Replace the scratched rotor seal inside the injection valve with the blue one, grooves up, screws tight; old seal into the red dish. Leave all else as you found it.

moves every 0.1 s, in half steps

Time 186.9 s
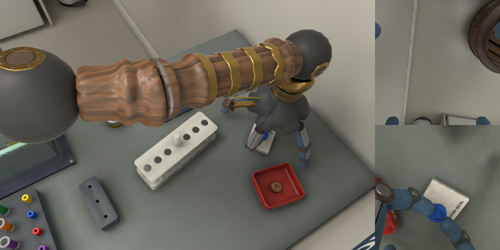C560 R550661337499600500565501576020t500480663i616500676m500519663r383500677e454570300 L459645491500600500494500400195t500610679i610500679m500390679r390500679e399617565

R492454501500496500500e496476501
R481438507500488500500e493466493
R462436517500470500500e487460482
R438450529500450500500e480466469
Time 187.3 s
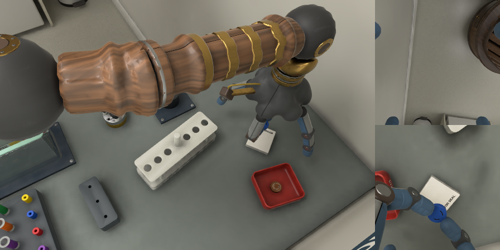C560 R546649339500600499556501583020t500480663i616500676m500519663r383500677e451561296 L459645491500600499494499400195t500610679i610500679m500390679r390500679e399617565

R424468538500438500500e475476462
R416484542500432502500e478482467
R416494542503430504500e481492471
R416500542502430502500e483496475
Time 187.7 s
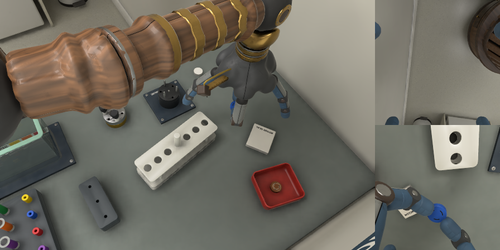C560 R529645348500600499509501600020t500480663i616500676m500519663r383500677e445556287 L459645491500600499494499400195t500610679i610500679m500390679r390500679e399617565

R414502544500430502500e484500477
R414498544500430502500e489500484
R416498543500432502500e489498486
R416500542500432502500e492500489
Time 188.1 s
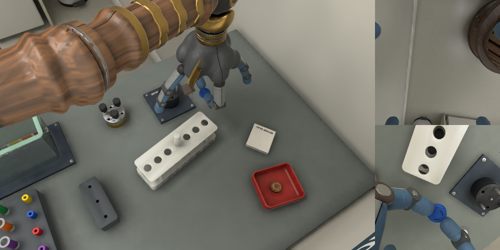C560 R510645358501600499457501590020t500480663i616500676m500519663r383500677e441554282 L459645491500600499494499400195t500610679i610500679m500390679r390500679e399617565

R418502541500434502500e494506491
R424504538500438502500e497508492
R437508532500446502500e499508496
R451512523500460502500e502508500
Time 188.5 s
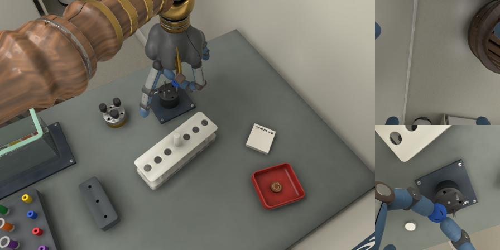C560 R494646367501600499420501561020t500480663i616500676m500519663r383500677e440554280 L459645491500600500494500400195t500610679i610500679m500390679r390500679e399617565

R468516514500476502500
R483518507500488502500
R492516501502496502500
hold
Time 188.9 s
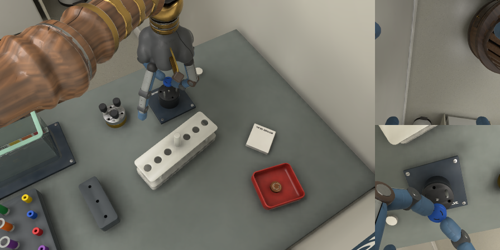C560 R490650369500600499414500550020t500480663i616500676m500519663r383500677e440556280 L459645491500600500494500400195t500610679i610500679m500390679r390500679e399617565

R498500498
R498498498500500500500
hold
R498506498
R498518498
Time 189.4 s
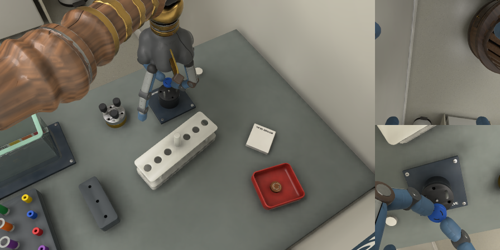C560 R490651369500600500414500550020t500480663i616500676m500519663r383500677e440557280 L459645491500600500494500400195t500610679i610500679m500390679r390500679e399617565

R498526498
R498526498
R498522498
R498516498e505506505
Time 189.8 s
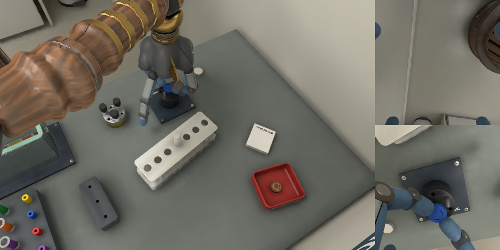C560 R490656369500600500414500550020t500480663i616500676m500519663r383500677e441561280 L459645491500600500494500400195t500610679i610500679m500390679r390500679e399617565

R498510498
R498508500
R498506498
hold
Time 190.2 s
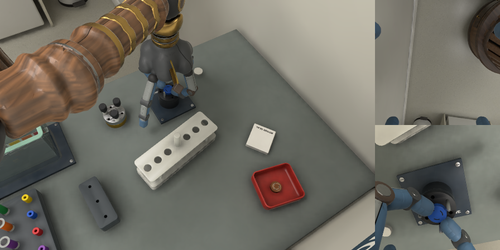C560 R490658369500600500414500550020t500480663i616500676m500519663r383500677e441561281 L459645491500600500494500400195t500610679i610500679m500390679r390500679e399617565

hold
Rt500503498m500496497
Rt500500501m500499500
Rt500499500m500501500
Rt500498500m500502500
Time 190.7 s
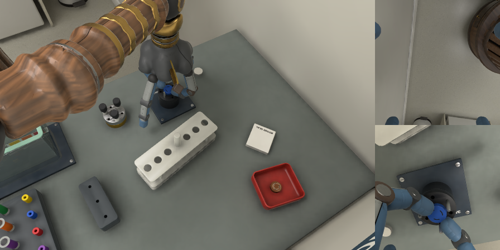C560 R490658369500600500414500550020t500480663i616500676m500520663r383500677e441561280 L459645491500600500494500400195t500610679i610500679m500390679r390500679e399617565

Rt500497500m500503500
Rt500496500m500503500
Rm500504500
hold
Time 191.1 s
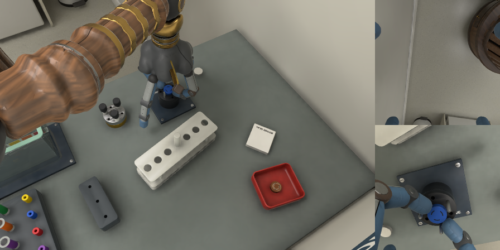C560 R490658369500600500414500550027t500476663i616500676m500523662r383500677e441561281 L459645491500600500494500400195t500610679i610500679m500390679r390500679e399617565

Ri507500497r493500497
Ri518500490r483500490
R498496498i520500488r483500490
R498492498i518500488r484500489
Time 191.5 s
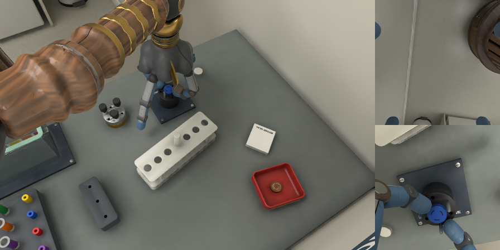C560 R490658369500600500414500550030t500475663i631500669m500525662r370500670e441561281 L459645491500600500494500400195t500610679i610500679m500390679r390500679e399617565

R498486498i513500490r486500489
R498482498i509500493r489500491
R498486498i506500495
R498492500r496500497
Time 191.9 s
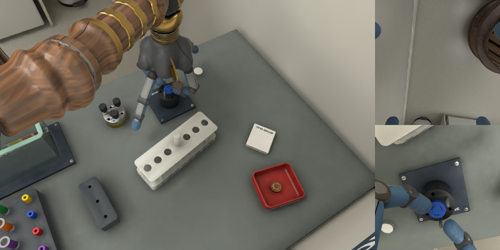C560 R490655369500600500414500550030t500475663i644500659m500525662r356500659e441560280 L459645491500600500494500400195t500610679i610500679m500390679r390500679e399617565

hold
hold
R498500498
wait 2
R500500498
hold
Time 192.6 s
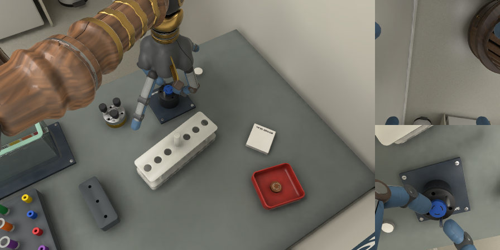C560 R490655369500600500414500550030t500475663i645500658m500525662r354500657e441560280 L459645491500600500494500400195t500610679i610500679m500390679r390500679e399617565

R498500498
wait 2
Rt500502500m500498500
Rt500505500m500496500
hold
Rt500505500m500495500
